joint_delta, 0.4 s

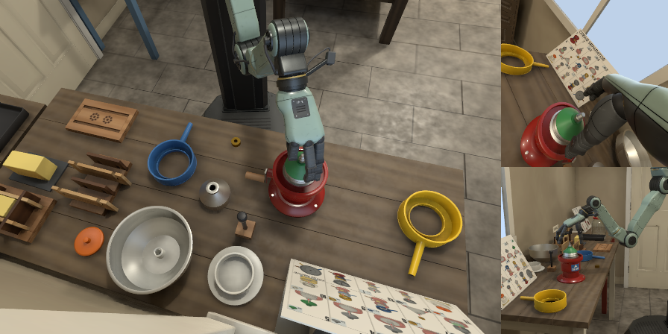R joints -21 30 111 -7 -99 3, 668 214 228, 11 -2 -99, 97 23 10, 115, tips 19 -11 148, 31 124 150, 8 123 150, -14 49 80. Torso joints 598. Base. Camera 1028 131 847, -46 -6 -88, -2 100 -6

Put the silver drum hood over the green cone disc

R516558518506421485499t500500500i500500500m500500500r500500500
